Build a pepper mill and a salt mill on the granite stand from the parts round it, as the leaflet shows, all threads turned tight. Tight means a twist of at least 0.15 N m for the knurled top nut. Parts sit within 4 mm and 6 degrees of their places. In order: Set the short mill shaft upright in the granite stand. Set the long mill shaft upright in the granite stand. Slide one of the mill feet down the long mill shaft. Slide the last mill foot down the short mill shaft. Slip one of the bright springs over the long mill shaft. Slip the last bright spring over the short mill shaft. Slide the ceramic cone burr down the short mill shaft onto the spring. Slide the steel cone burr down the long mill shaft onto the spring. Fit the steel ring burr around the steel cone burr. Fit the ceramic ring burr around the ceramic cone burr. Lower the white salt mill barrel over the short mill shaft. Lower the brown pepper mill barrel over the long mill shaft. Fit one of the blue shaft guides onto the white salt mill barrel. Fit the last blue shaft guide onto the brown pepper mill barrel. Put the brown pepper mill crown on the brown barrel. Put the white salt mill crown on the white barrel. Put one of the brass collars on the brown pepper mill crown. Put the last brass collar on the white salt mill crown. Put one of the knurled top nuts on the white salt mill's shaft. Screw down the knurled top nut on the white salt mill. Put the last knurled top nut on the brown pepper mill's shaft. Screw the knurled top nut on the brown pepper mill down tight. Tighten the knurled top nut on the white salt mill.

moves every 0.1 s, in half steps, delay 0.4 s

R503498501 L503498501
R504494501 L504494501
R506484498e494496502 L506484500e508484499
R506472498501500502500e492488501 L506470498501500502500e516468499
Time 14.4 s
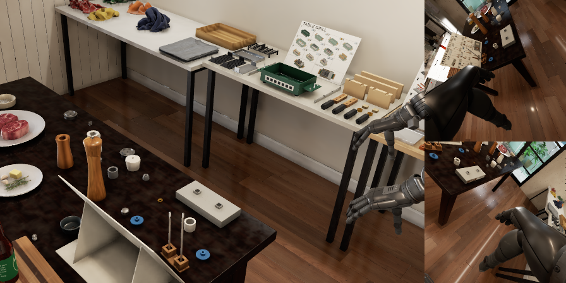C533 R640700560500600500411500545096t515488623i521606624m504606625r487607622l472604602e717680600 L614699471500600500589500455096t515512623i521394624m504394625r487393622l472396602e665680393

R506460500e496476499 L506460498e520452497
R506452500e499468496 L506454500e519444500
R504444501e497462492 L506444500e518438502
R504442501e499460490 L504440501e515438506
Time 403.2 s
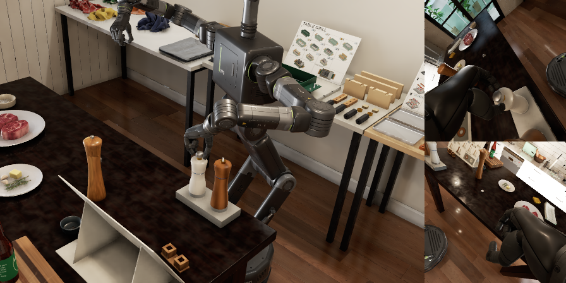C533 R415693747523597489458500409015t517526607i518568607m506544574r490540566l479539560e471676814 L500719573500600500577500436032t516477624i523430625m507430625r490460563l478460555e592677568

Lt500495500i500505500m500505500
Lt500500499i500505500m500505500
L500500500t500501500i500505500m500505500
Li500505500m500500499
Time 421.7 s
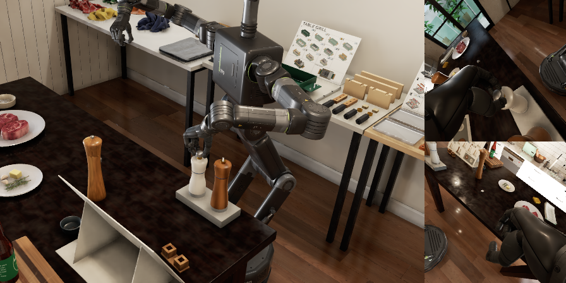C533 R415693747523597489458500409015t517526607i518568607m506544574r490540566l479539560e471676814 L501719573500600500567500426018t523470624i525435625m505438624r490458556l478459551e589679567

Lt497501500r500501505l500501503
Lr500501504l500500503
Lr500500502l500500502
Lr500500502
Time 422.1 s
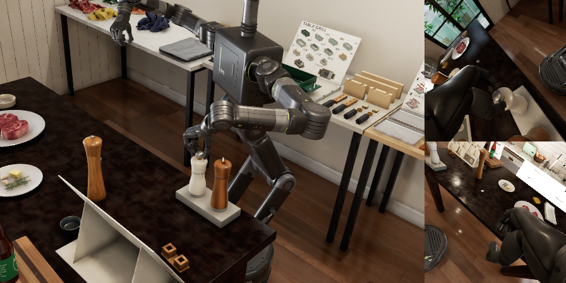C533 R415693747523597489458500409015t517526607i518568607m506544574r490540566l479539560e471676814 L501719573500600500567500426032t517477624i524430625m506430625r490459560l478459554e589679567

hold
Ll501500501
hold
hold
Lt499496500i500504500m500505500l500501501
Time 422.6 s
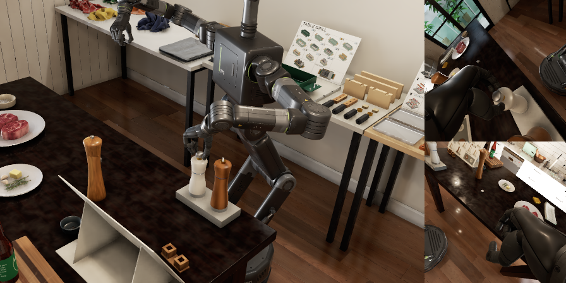C533 R415693747523597489458500409015t517526607i518568607m506544574r490540566l479539560e471676814 L501719573500600500567500426032t516477624i524430625m506430625r490460566l479460559e589679567

hold
Lt500496500i500504500m500505500
Lt500496500i500505500m500505500
Lt500496500m500505500
Lt500501500i500505500m500505500
Li500505500m500500499
Lt501494499i499502500m500503499
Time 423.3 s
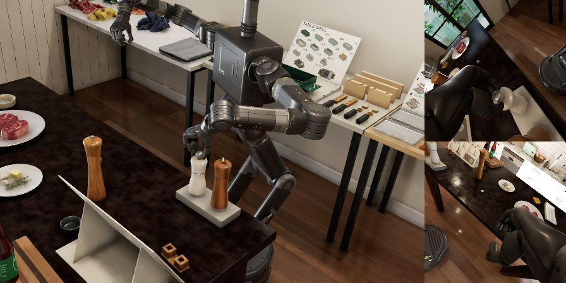C533 R415693747523597489458500409015t517526607i518568607m506544574r490540566l479539560e471676814 L501719573500600500567500426024t515474624i524434625m506435625r490460566l479461560e589679567

Lt502478494i498506497m500508496r500500498l500499498
Lt503471490i498510496m500513495r500500497l501500497
L499500498500506500500m500513494r500500497l501500497
L500500500500520500500t502475491i498512496r500500497l501499497
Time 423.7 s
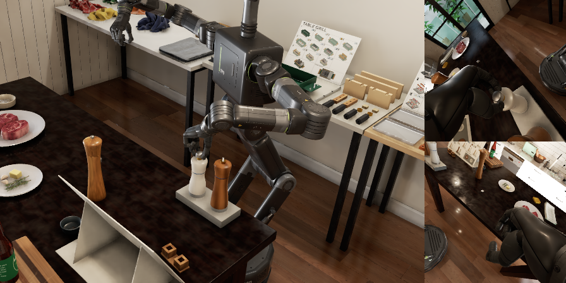C533 R415693747523597489458500409015t517526607i518568607m506544574r490540566l479539560e471676814 L501719573500600500567500426021t515475624i524439626m506438625r490460566l479461560e589679567

L500498500500532500500t502475491i497513496m499514494r500500497l501500497e473506490
L500498500500538500500t502474491i497514495r500500497l500500498
L500498500500538500500r500500497l500500498
L500500500500538500500
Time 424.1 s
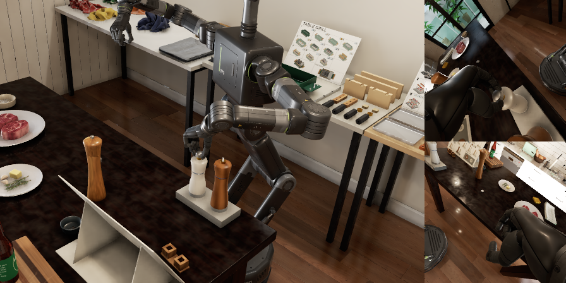C533 R415693747523597489458500409015t517526607i518568607m506544574r490540566l479539560e471676814 L501719573500600500566500425017t515470624i524438625m507439625r490460564l479461557e589679567

L500500500500538500500t501470488i498516494m499512494r500499497l500499498
L500498500500538500500t500467486i498518493m499513493l500499498
L500498500500538500500t500465484i497519492m499513493
L502500499500538500500t498465484m499512494r499499499l500499499e466502495
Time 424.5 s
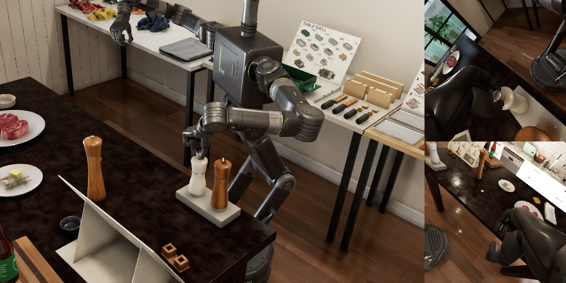C533 R415693747523597489458500409015t517526607i518568607m506544574r490540566l479539560e471676814 L501719573500600500543500410016t517470624i523438625m506442625r491460560l479460554e581682565

L502498499499532498500t497466485i497520492
Lt496467485i498522491r499499499
hold
Lt494468485r500498499
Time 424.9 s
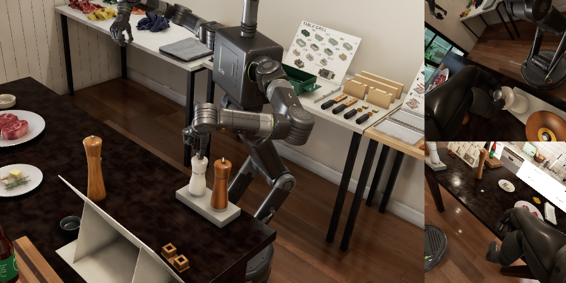C533 R415693747523597489458500409015t517526607i518568607m506544574r490540566l479539560e471676814 L500719573500600500519500402015t520469624i523436626m506443624r491459557l479459552e574683564

hold
Lt498474490i498518494m500509496
Lt497490497i500507498m500503498r500501500
Lt500501500i500499500m500499500
hold
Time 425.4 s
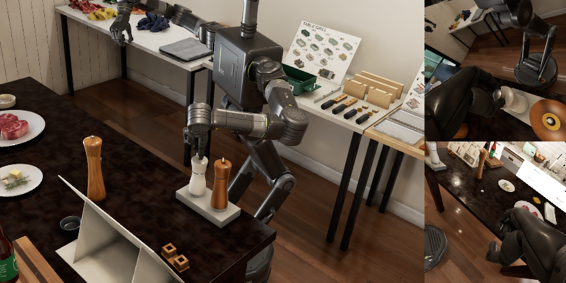C533 R415693747523597489458500409015t517526607i518568607m506544574r490540566l479539560e471676814 L501719573501600500508500400014t521469624i523436626m504444624r490457556l478459551e572683563

Lt499502500i499498500m500498500
Lt499502500i499498500m500498500
Lt499504500i500496500m500493500r500500501l500500501
Lt496506500i501494500m501488501r500500503l500500503
Lt495504500i501497499m501487500r500501503l500501503
Li501500499m502493500r500501506l501502505
L500500500i500501500m501499501r500501505l501502504
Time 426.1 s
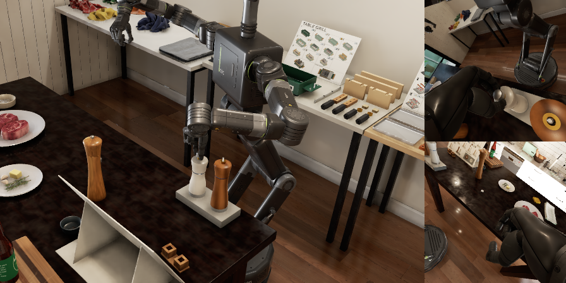C533 R415693747523597489458500409015t517526607i518568607m506544574r490540566l479539560e471676814 L501719573500600500508500400021t521472624i522433626m504441624r490458556l478459551e571683563

Lt499500500l500500503
Lt499500500r500500502l500500502
Lm500501500r500500502l500500502
Lr500500502
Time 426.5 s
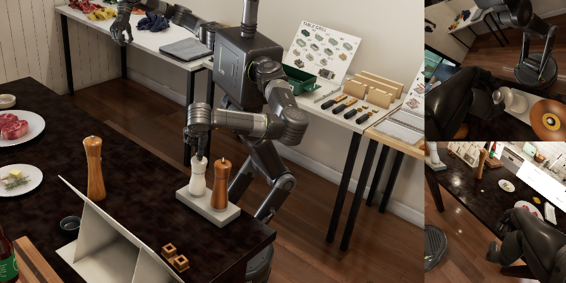C533 R415693747523597489458500409015t517526607i518568607m506544574r490540566l479539560e471676814 L501719573500600500508500400033t516477624i524429625m506428625r490459563l479461557e571683563

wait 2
L500498500500464500500
L500498500500426500500
L504498501500406500500
L504498501501406502500
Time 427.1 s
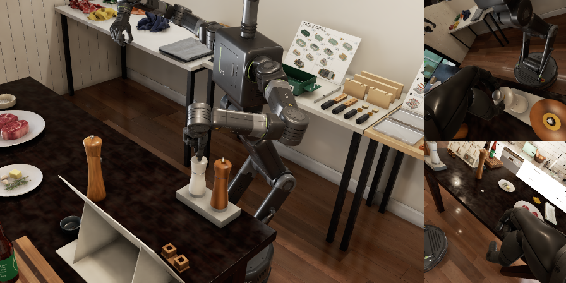C533 R415693747523597489458500409015t517526607i518568607m506544574r490540566l479539560e471676814 L501719573500600500508500400033t515477624i523429626m506430626r490459566l478461559e571683563

L503498501499404503500
L501498502501404502500
L499500503500406500500
L498498501501410502500
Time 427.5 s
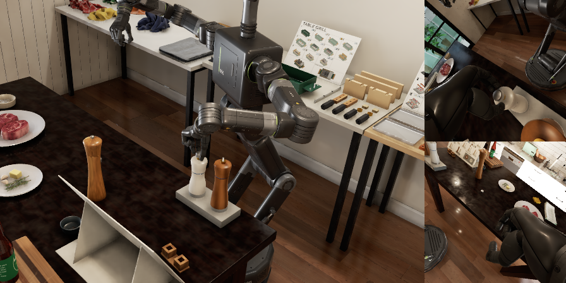C533 R415693747523597489458500409015t517526607i518568607m506544574r490540566l479539560e471676814 L500719573501600500553499415033t515477624i523429626m506430626r490459566l478461559e586680566

L498498501501442502500
L500498500501476502500
hold
Lt500498501i500503500m500503500
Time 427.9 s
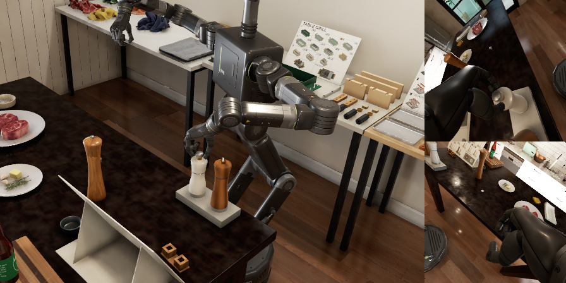C533 R415693747523597489458500409015t517526607i518568607m506544574r490540566l479539560e471676814 L501719573501600500591499458033t515477624i523429626m506430626r490459566l478461559e597675570

Lt500496501i500506500m500506500
Lt500495500
Lt499494500i500506500m500506500
Lt499494500i500506500m500506500
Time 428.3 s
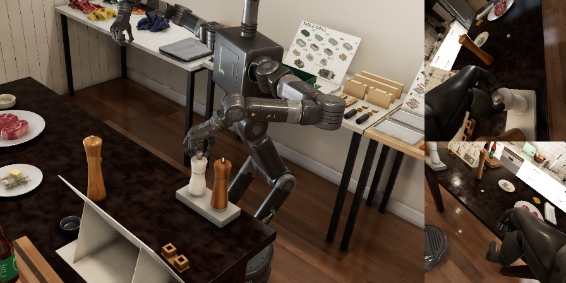C533 R415693747523597489458500409015t517526607i518568607m506544574r490540566l479539560e471676814 L501719573500600500599500484033t515477624i523429626m506430626r490459566l478461559e601673572

Lt500500499i500506500m500506500
Lt501492498i500504499m500504498
Lt502476492i499509496m500508495r500500498l501500498
Lt504463485i498514494m499513492r500500497
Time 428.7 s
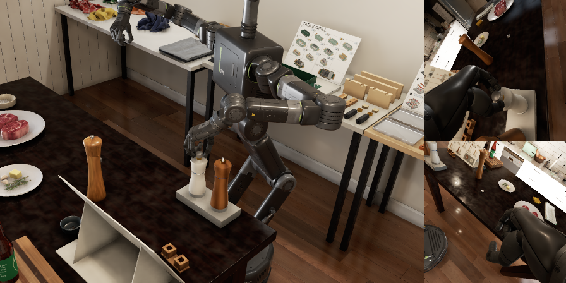C533 R415693747523597489458500409015t517526607i518568607m506544574r490540566l479539560e471676814 L501719573500600500599500483021t515472625i523436626m506436626r490459566l478461559e601673572

Lt504462483i497517493m499516492l501500497
L500498500500502500500t505464484i496518493m499517492r500500497
L500498500500516500500r500500497l501500498
L497498499500528500500l500500498
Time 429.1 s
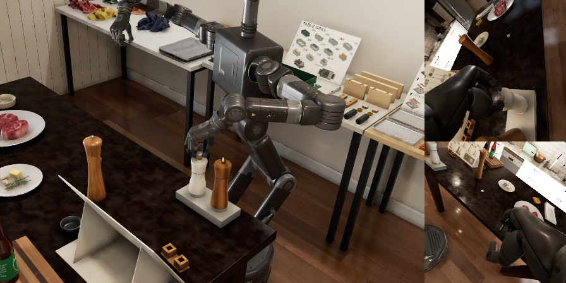C533 R415693747523597489458500409015t517526607i518568607m506544574r490540566l479539560e471676814 L501719573500600500599500483018t515471624i524438625m506438625r490459565l479461558e601673572

L497498499500536500500r500500497l500500498
L497498499500538500500
L500498500500538500500i498519492m500515493r500499497l500499498
L500498500500538500500
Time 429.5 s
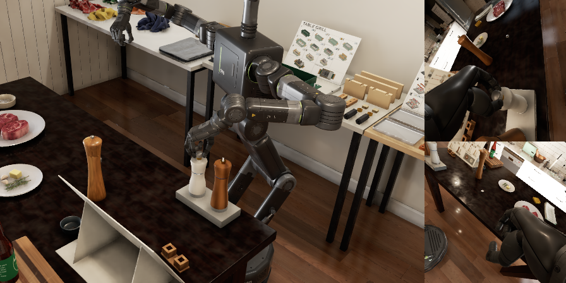C533 R415693747523597489458500409015t517526607i518568607m506544574r490540566l479539560e471676814 L501719573500600500597500476016t515470624i523438625m505439625r490460561l479461556e600674572

L500498500500538500500t499468486i498518493m501512494l500499498
L500498500500538500500t495476491i498515495m501509496r500499498l500499498
L500498500500538500500t494475490i498516494
L498498501500534500500t493471488i498518493m500511495r499499499l500499499
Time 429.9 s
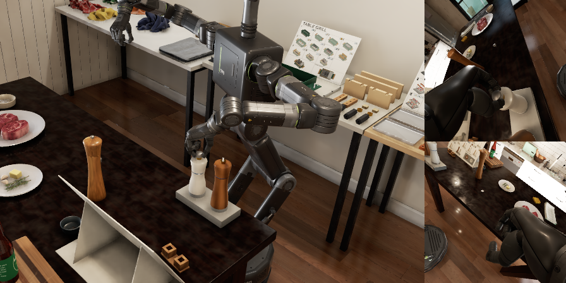C533 R415693747523597489458500409015t517526607i518568607m506544574r490540566l479539560e471676814 L501719573500600500588500452015t519469624i523438626m505440625r490459558l479460553e596676569

L498498501500522500500t494468485i497520492m500512494r499498500
L501498502500510500500t493466485i496521492
Lr500499500
Li497521491
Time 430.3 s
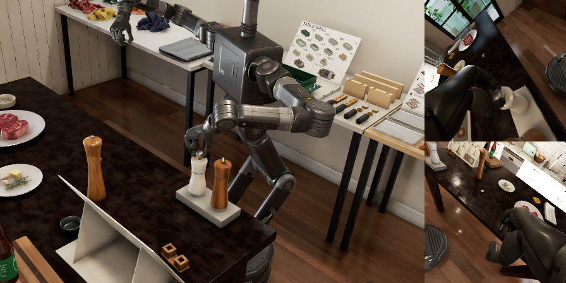C533 R415693747523597489458500409015t517526607i518568607m506544574r490540566l479539560e471676814 L501719573500600500572501431014t521468624i524437626m505441624r490458556l478459551e590678567

Lt492467485i498522491
Lt496483494i499512496m501506497
Lt500501500i499500500m500501500
Li499499500m500499500
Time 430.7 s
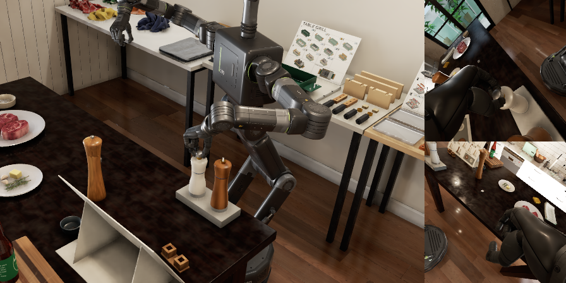C533 R415693747523597489458500409015t517526607i518568607m506544574r490540566l479539560e471676814 L501719573499600500568501426013t521467624i523436626m504442624r490457556l478458551e589679567

Lt499501500i499498500m500498500
Lt499501500i499498500m500497500
Lt499502500i499497500m500497500
Lt496507500i500494500m501490501r500502503l500501503
Lt493507499i501496499m501489500r500501503
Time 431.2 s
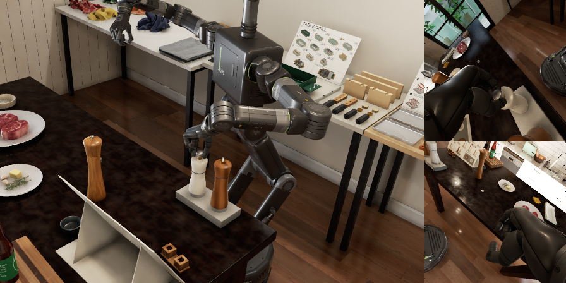C533 R415693747523597489458500409015t517526607i518568607m506544574r490540566l479539560e471676814 L501719573500600500567501426017t523470624i523435626m504441624r490457556l478458551e589679567

Lt494505499m502493500r500502506l501502506
Lt497501500r500501504l500501503
Lr500500504l500500503
Lr500500502l500500502
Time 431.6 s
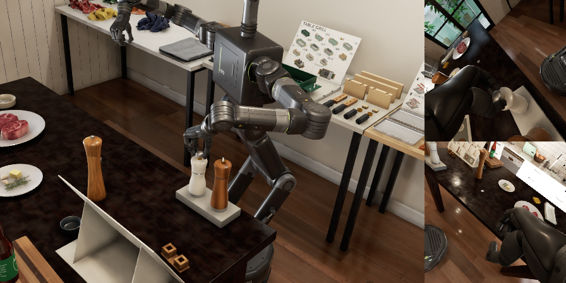C533 R415693747523597489458500409015t517526607i518568607m506544574r490540566l479539560e471676814 L501719573500600500567501426028t520475624i522430626m504433625r490458558l478459552e589679567

Lt499499500r500500502
Lr500500502l501500501
Lr500500502l501500501
Lr500501501
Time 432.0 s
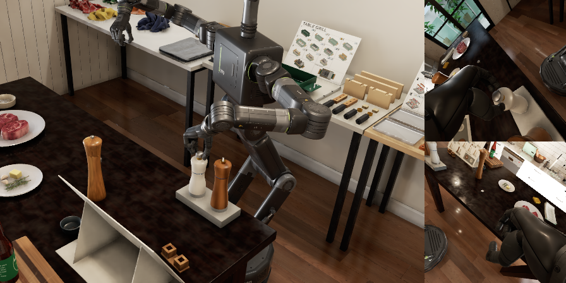C533 R415693747523597489458500409015t517526607i518568607m506544574r490540566l479539560e471676814 L501719573500600500567501426033t516477624i523429625m506429625r490459564l478460558e589679567

Lr500501501
Ll500501501
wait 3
L503498501499494498500
L503498501499460498500
L500498500500424500500
L500498500500406500500
L501498502500404500500
